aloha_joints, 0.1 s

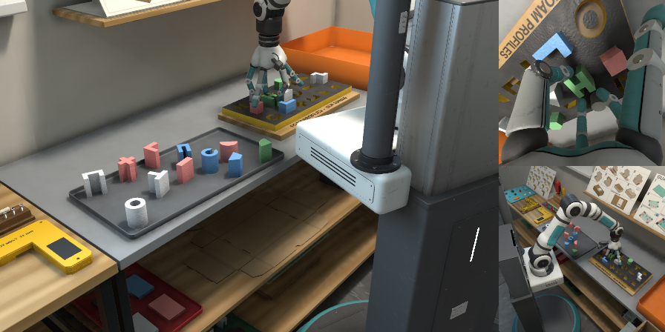R joints -4 29 105 0 46 -17, 584 35 853, 0 0 -100, 93 36 0, 54, tips 0 -35 146, 108 -35 133, 20 28 146, -21 28 146, -108 -35 133. Torso joints 604. Base. Camera -677 764 1410, 78 -41 -48, -47 -88 -2
[-0.067, 0.512, 1.830, -0.003, 0.799, -0.298, 0.34, 0.000, -0.035, 0.146, 0.108, -0.035, 0.133, 0.020, 0.028, 0.146, -0.021, 0.028, 0.146, -0.108, -0.035, 0.133, 0.604, 0.000, 0.000, 0.000]

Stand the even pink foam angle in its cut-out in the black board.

[-0.088, 0.478, 1.835, 0.007, 0.830, -0.310, 0.34, 0.000, -0.035, 0.146, 0.112, -0.036, 0.130, 0.020, 0.027, 0.146, -0.021, 0.028, 0.146, -0.112, -0.036, 0.129, 0.604, 0.000, 0.000, 0.000]
